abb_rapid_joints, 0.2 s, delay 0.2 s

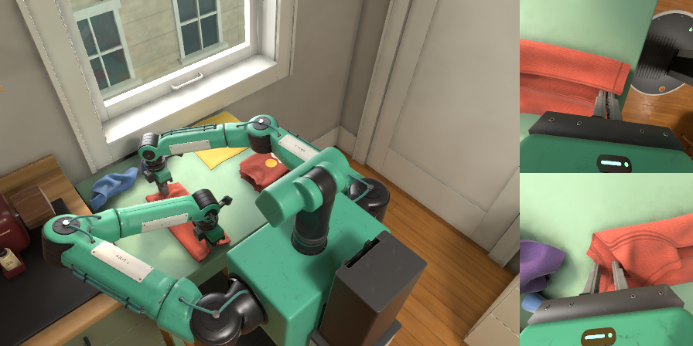R joints 88 1 -98 54 97 -85 -36, 692 50 775, -7 0 -100, -100 1 7, 23. L joints 99 25 -110 126 -94 73 10, 398 55 775, 0 0 -100, -100 1 0, 4. Torso joints 489. Base. Camera -249 412 1912, 51 -44 -74, -65 -76 1
T_ROB_R: MoveAbsJ [88.2,0.7,-98.2,54.5,96.5,-84.6,-36.3], vmax, fine, tool0;
T_ROB_R: g_MoveTo 23.1;
T_ROB_L: MoveAbsJ [98.6,25.3,-109.9,126.4,-93.6,72.7,9.6], vmax, fine, tool0;
T_ROB_L: g_MoveTo 4.2;
Set_torso [489.1];
Set_base [0.0,0.0,0.0];

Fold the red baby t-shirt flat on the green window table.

T_ROB_R: MoveAbsJ [88.0,0.7,-98.2,54.5,96.3,-84.3,-36.4], vmax, fine, tool0;
T_ROB_R: g_MoveTo 19.0;
T_ROB_L: MoveAbsJ [98.5,25.3,-110.1,126.3,-93.8,72.6,9.6], vmax, fine, tool0;
T_ROB_L: g_MoveTo 0.0;
